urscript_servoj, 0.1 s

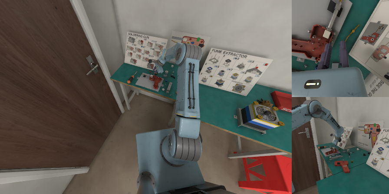R joints 16 56 14 72 7 52 43, 731 -15 80, 22 41 -88, 95 12 29, 23. Torso joints 511. Head -9 55. Camera 11 174 688, 57 -9 -82, -15 -99 0
servoj([0.2785, 0.9854, 0.2473, 1.2617, 0.1232, 0.9040, 0.7491])
rq_move(174)
set_torso([0.511])
set_head([-0.1489, 0.9600])

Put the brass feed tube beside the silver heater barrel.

servoj([0.2047, 1.0134, 0.1794, 1.1516, -0.0715, 1.0222, 0.6222])
